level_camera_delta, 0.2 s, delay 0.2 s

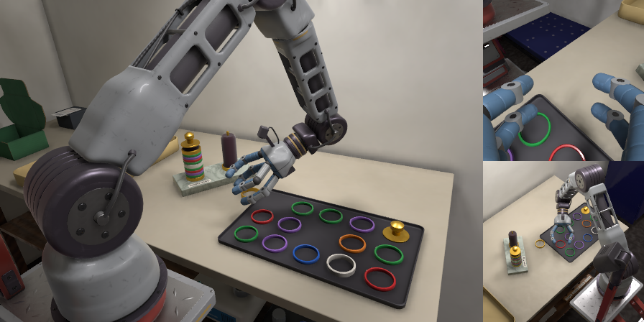R -38 414 713, -85 49 -19, -21 0 98, 63, tips 18 -39 146, 18 39 147, -18 40 146, -18 -39 146. Base. Camera 524, -3 44 90, 100 7 0

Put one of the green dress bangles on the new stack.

R507537448500499499501t500500500i500500500m500500500r500500500 B500500500
